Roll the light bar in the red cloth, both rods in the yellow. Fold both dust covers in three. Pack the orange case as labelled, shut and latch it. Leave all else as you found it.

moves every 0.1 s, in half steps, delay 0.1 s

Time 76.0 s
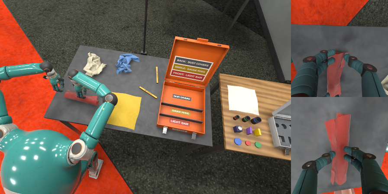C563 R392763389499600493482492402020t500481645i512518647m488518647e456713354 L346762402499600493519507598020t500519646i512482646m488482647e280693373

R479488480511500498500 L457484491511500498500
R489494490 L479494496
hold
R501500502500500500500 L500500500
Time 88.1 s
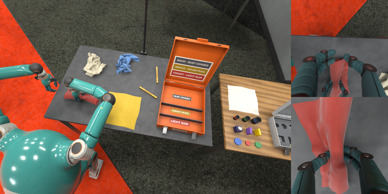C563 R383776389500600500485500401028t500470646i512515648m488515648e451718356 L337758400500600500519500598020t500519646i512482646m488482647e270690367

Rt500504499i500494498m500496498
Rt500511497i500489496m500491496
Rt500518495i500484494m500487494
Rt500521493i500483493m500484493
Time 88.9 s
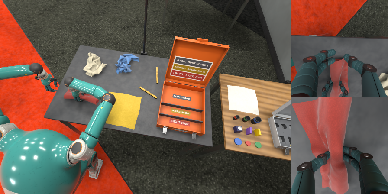C563 R383777389500600500485500401026t500471645i512514648m488514647e451718356 L337758400500600500519500598020t500519646i512482646m488482647e270690367

hold
hold
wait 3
R500496500
R502490499
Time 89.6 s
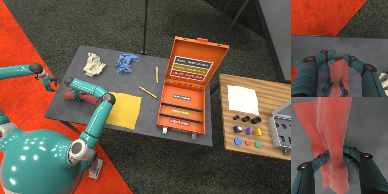C563 R384776389500600500485500401026t500471645i512514648m488515647e451718356 L337758400500600500519500598020t500519646i512482646m488482647e270690367

R500484500
R500482500
R500482500500498500500e497484499
R501480502
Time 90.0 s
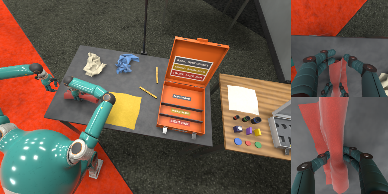C563 R384774389500600500485500401026t500471645i512514648m488515647e452717356 L337758400500600500519500598020t500519646i512482646m488482647e270690367

R501478502
R501476502
R498474501
R498474501
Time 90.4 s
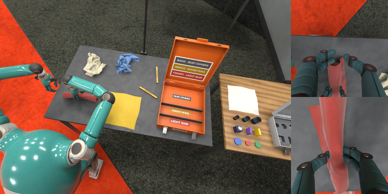C563 R384768389500600500485500401026t500471645i512514648m488515647e451713356 L337758400500600500519500598020t500519646i512482646m488482647e270691367

R501474502
R501474502
R501474502
R499474503
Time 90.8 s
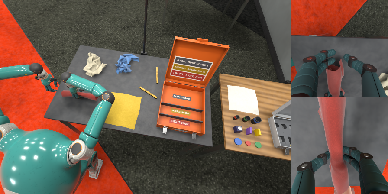C563 R384763390500600500485500401026t500471645i512514648m488515647e451712356 L337758400500600500519500598020t500519646i512482646m488482647e270691367

R501482502
R500494500
hold
hold
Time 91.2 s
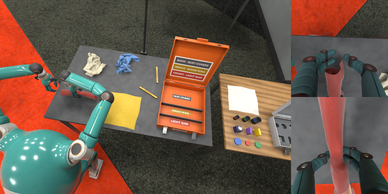C563 R384761390500600500485500401026t500471645i512514648m488515647e450710356 L337758400500600500519500598020t500519646i512482646m488482647e270691367

hold
hold
hold
hold
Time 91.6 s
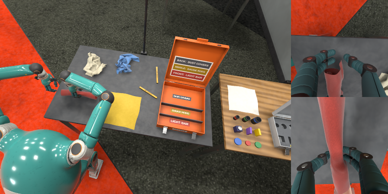C563 R384761390500600500485500401026t500471645i512513647m488515647e450710356 L337758400500600500519500598020t500519646i512482646m488482647e270691367

hold
hold
hold
hold
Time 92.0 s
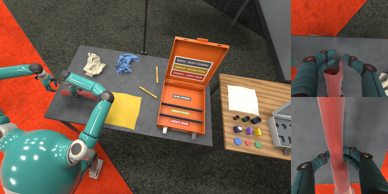C563 R384761390500600500485500401026t500471645i512513647m488515648e450710356 L337758400500600500519500598020t500519646i512482646m488482647e270691367

hold
hold
hold
hold
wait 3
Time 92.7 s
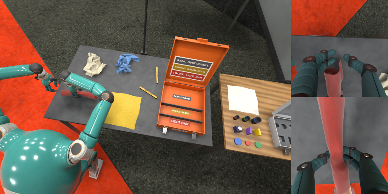C563 R384761390500600500485500401026t500471645i512513647m488515648e450710356 L337758400500600500519500598020t500519646i512482646m488482647e270691367

hold
hold
hold
hold
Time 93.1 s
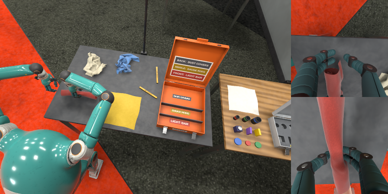C563 R384761390500600500485500401026t500471645i512513647m488515648e450710356 L337758400500600500519500598020t500519646i512482646m488482647e270691367

hold
hold
hold
hold
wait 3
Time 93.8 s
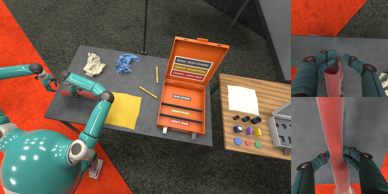C563 R384761390500600500485500401026t500471645i512513647m488515648e450710356 L337758400500600500519500598020t500519646i512482646m488482647e270691367

hold
hold
hold
hold
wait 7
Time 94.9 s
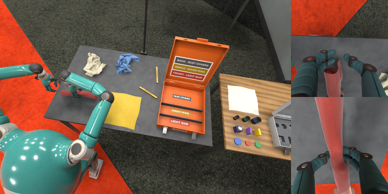C563 R384761390500600500485500401026t500471645i512513647m488515648e450710356 L337758400500600500519500598020t500519646i512482646m488482647e270691367

hold
hold
hold
hold
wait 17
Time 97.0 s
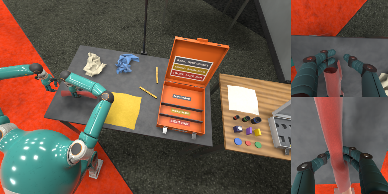C563 R384761390500600500485500401026t500471645i512513647m488515648e450710356 L337758400500600500519500598020t500519646i512482646m488482647e270691367

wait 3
B500499500
B500496500
B500492500
B501489501
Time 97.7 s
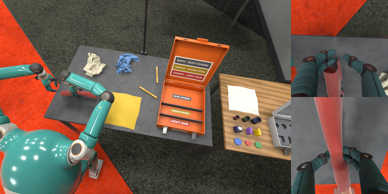C563 R385761390500600500485500401026t500471645i512513647m488515648e451710355 L337758400500600500519500598020t500519646i512482646m488482647e270691367

B501485501
B501482501
B501478501
B502475501
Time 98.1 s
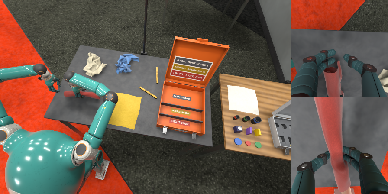C563 R392761389500600500486500401026t500471645i512513647m488515648e459710355 L345758399500600500518500598020t500519646i512482646m488482647e278691366

B502473501
B502471502
B502468502
B502466502
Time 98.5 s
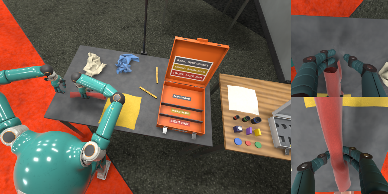C563 R402761387500600500486500401026t500471645i512513647m488515648e468710354 L355758398500600500518500598020t500519646i512482646m488482647e287691364

B502464502
B502462502
B502461502
B502461502
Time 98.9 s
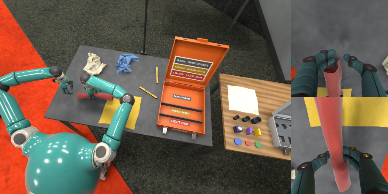C563 R418761385500600500487500401026t500471645i512513647m488515648e483710352 L370758395500600500517500598020t500519646i512482646m488482647e302691362

B502461502
B502461502
B502461502
B502462502
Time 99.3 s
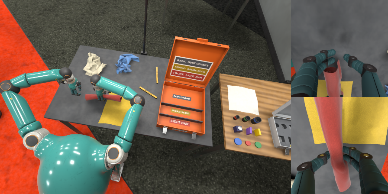C563 R434761383500600500487500401026t500471645i512513647m488515648e499710351 L386758393500600500517500599020t500519646i512482646m488482647e318691359

B502462502
B502464502
B502465502
B502467501
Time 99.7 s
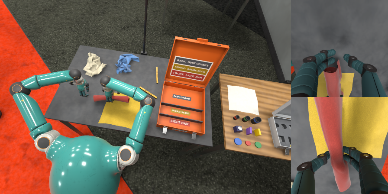C563 R449761381500600500488500401026t500471645i512513647m488515648e514710349 L401758391500600500516500599020t500519646i512482646m488482647e334691356

B502470501
B502473501
B502475502
B501478501
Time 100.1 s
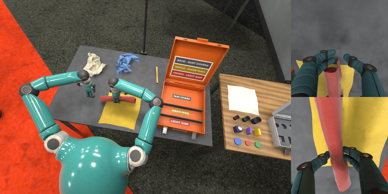C563 R461761380500600500488500401026t500471645i512513647m488515648e527710348 L414758389500600500516500599020t500519646i512482646m488482647e346691355

B501481501
B501484501
B501488501
B500492500
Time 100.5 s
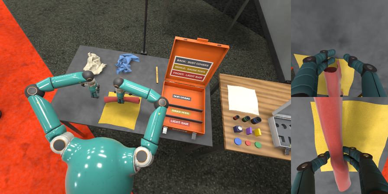C563 R468761379500600500488500401026t500471645i512513647m488515648e535710347 L421758389500600500515500599020t500519646i512482646m488482647e354691353

B500495500
hold
hold
hold
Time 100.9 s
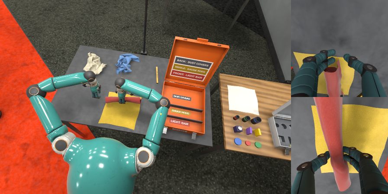C563 R470761379500600500488500401026t500471645i512513647m488515648e538710347 L423758388500600500515500599020t500519646i512482646m488482647e357691353

hold
hold
hold
hold
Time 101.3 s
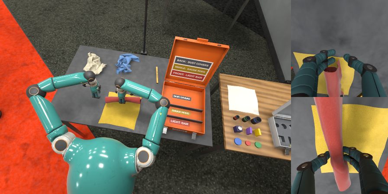C563 R470761379500600500488500401026t500471645i512513647m488515648e538710347 L423758388500600500515500599020t500519646i512482646m488482647e357691353

hold
hold
hold
hold
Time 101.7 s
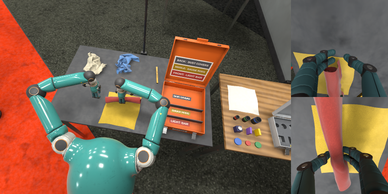C563 R470761379500600500488500401026t500471645i512513647m488515648e538710347 L423758388500600500515500599020t500519646i512482646m488482647e357691353

hold
hold
hold
hold
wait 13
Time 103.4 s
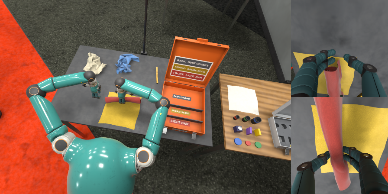C563 R470761379500600500488500401026t500471645i512513647m488515648e538710347 L423758388500600500515500599020t500519646i512482646m488482647e357691353

hold
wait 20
R509498495500514500500 L506498499
R516496488500526500500 L511496498
R520496486500532500500 L512494497
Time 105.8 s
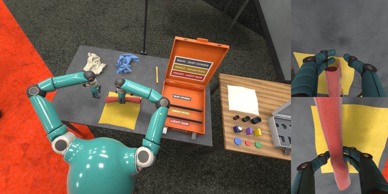C563 R471761379500600500485500401026t500471645i512513647m488515648e538710347 L423758388500600500515500599020t500519646i512482646m488482647e357691353

R520496486500532500500 L512494497
R520496486500532500500 L512494497500502500500
R520494486500532500500 L512494497
R520494486499532498500 L512494497
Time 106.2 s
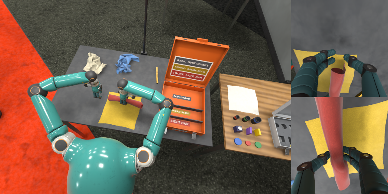C563 R475760375500600500459500409026t500471645i512513647m488515648e544709344 L426757388500600500516500599020t500519646i512482646m488482647e359690354

R520496486499532498500 L512494497
R520496486500532500500e522490487 L512496497
R520496486500532500500e520486486 L513496499
R521496488500532500500 L513496499
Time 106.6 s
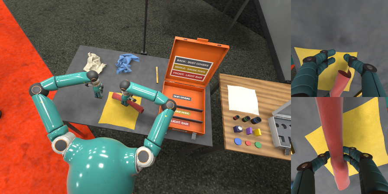C563 R479759373500600500441500419026t500471645i512513647m488515648e547708342 L428756387500600500516500599020t500519646i512482646m488482647e361689355

R520496486500532500500 L512494497500502500500
R518494487502532499500 L512492497
R518496487499532498500 L511496496
R521498488499532498500 L514496496
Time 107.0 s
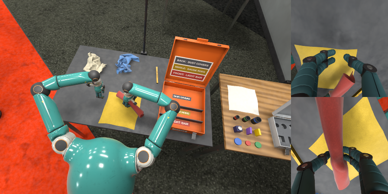C563 R484758370500600500422500438026t500471645i512513647m488515648e553706339 L431755387500600500517500599020t500519646i512482646m488482647e363689356

R521500488500534500500 L516496495
R522500487500534500500 L516496495
R522502487500532500500 L516498495
R521502488500532500500 L516498495
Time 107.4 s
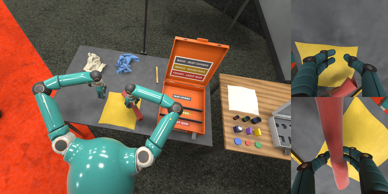C563 R488758367500600500410500457026t500471645i512513647m488515648e556706337 L434754386500600500517500599020t500519646i512482646m488482647e365688356

R522502489500532500500 L516496495
R522500489499532498500e516488483 L517496494
R521502488499532498500 L517496494
R521500488500532500500 L515496493
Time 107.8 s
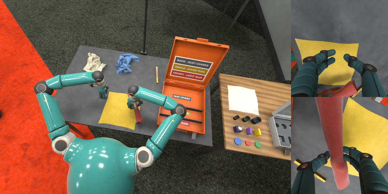C563 R492759365500600500402500479026t500471645i512513647m488515648e560705333 L438753385500600500517500599020t500519646i512482646m488482647e368687357

R522502487500534500500 L515498493
R521502488500534500500 L516498495
R521502488500532500500 L516496495
R522500489500532500500 L516496495
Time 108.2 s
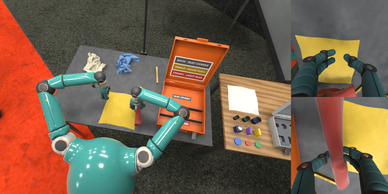C563 R497759362500600500400500504026t500471645i512513647m488515648e564704329 L441753383500600500517500599020t500519646i512482646m488482647e371687358

R521500488500530500500 L516496495
R514500492500518500500 L510498497
hold
hold
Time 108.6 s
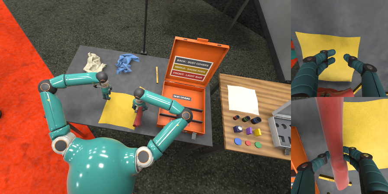C563 R501760360500600500403500524026t500471645i512513647m488515648e568704326 L444752382500600500517500599020t500519646i512482646m488482647e373686358

L500500500
hold
hold
hold
